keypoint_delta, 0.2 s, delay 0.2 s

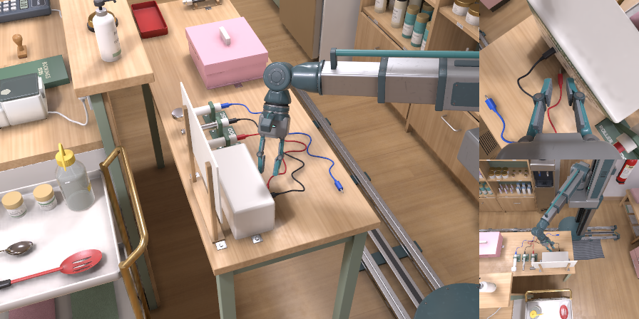R 44 918 932, -14 85 -51, -97 0 25, 25. Camera 988, -2 69 72, 100 3 0

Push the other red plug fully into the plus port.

R503545494484498497495499502
